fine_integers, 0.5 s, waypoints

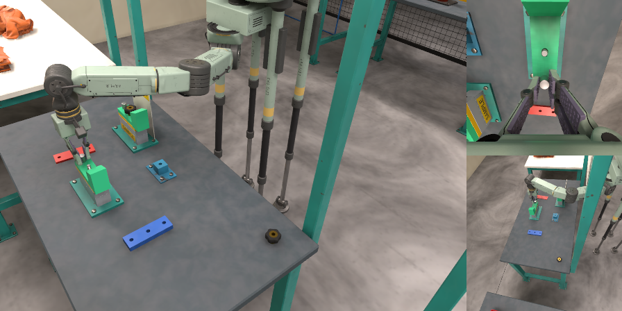R 860 12 920, -1 0 -100, 99 -17 -1, 16. Base. Camera 1211 902 1632, -59 -50 -63, -67 74 3
86037,1191,92039,-23983,-20232,163,1573,0,0,0

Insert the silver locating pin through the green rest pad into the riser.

86037,1191,91839,-24007,-20287,14,3593,17,-28,0
